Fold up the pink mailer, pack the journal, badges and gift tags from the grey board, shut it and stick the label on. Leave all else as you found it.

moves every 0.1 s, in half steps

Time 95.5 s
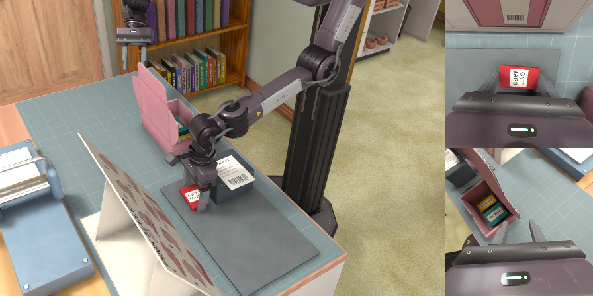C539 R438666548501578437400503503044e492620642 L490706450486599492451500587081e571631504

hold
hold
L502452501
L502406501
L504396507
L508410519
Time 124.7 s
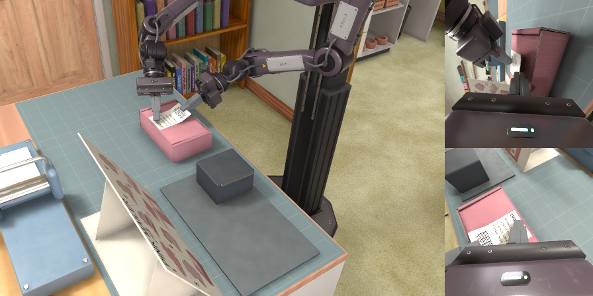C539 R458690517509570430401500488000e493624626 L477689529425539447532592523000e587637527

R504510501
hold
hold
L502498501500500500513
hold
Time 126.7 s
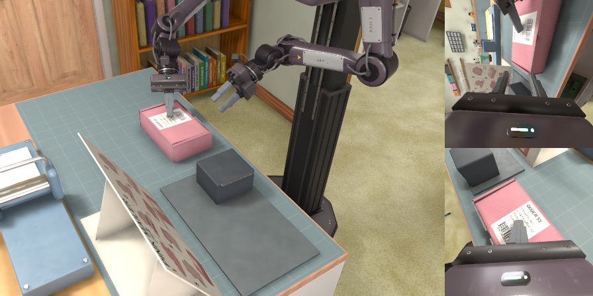C539 R468691523509570429401500488000e498626635 L505675517430552451543585529045e614633509

R501478502 L520492477
R522460517
R554468540
R561498544
R532518522
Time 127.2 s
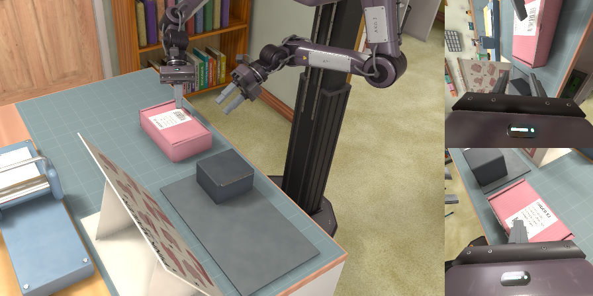C539 R476686529509571430401500488000e502625645 L507675514430553452544585530045e617632506

R507530502
R496532495
R496524495
hold
hold
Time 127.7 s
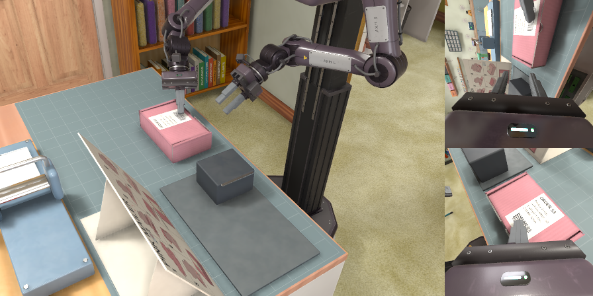C539 R476691529509570429401500488000e503626643 L507675514430553452543585530045e616632506

R503510503502500501500 L502500499
hold
hold
hold
R503510503502500499500
L501500498
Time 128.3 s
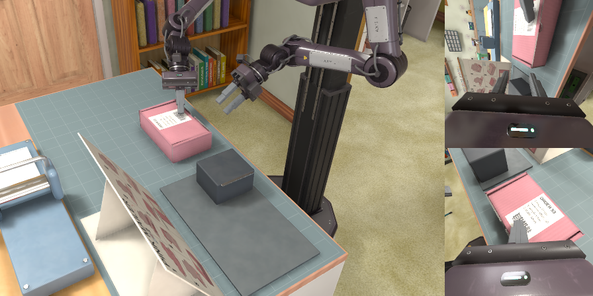C539 R476691529509570429401500488000e503626643 L507675514430553452543585530045e616632506

L503500497
hold
hold
hold
R498478513504500499510
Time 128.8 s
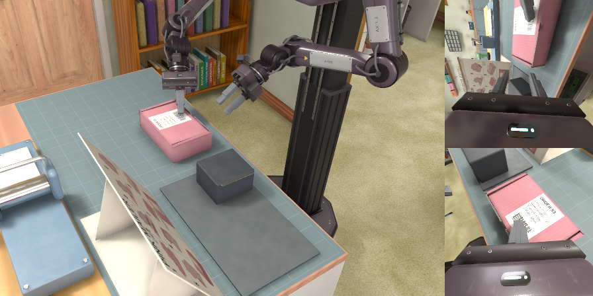C539 R476691529509570429401500488000e503626643 L508675514430553452543585530045e617632506

R489446526504500499517
R475436543
R467448564501500502531
R463454572
R462456570500500500519
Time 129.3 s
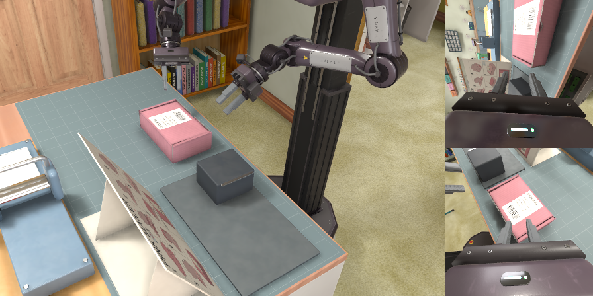C539 R467676544508571430401500488038e500618655 L507675514430553452543585530045e617632506

R462456568
R464460563
R480474537
hold
R504498499
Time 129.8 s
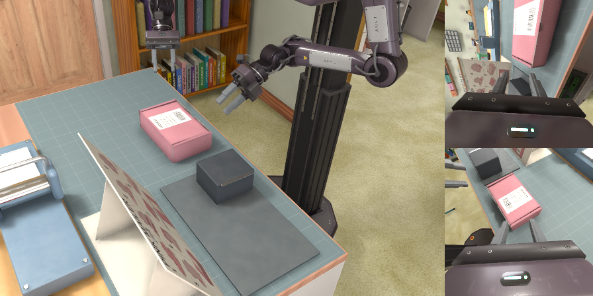C539 R461670555508571430401500488045e498610664 L507675514430553452544585530045e617632506

hold
hold
hold
hold
hold
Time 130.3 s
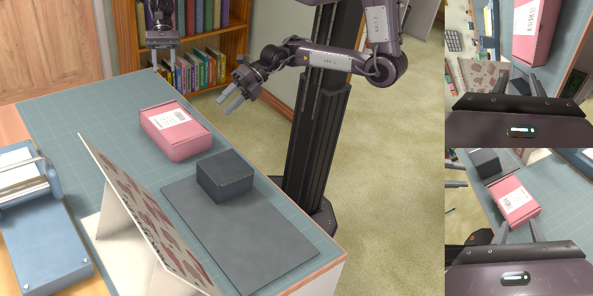C539 R461670555508571430401500488045e498610664 L507675514430553452544585530045e617632506

hold
hold
hold
hold
hold
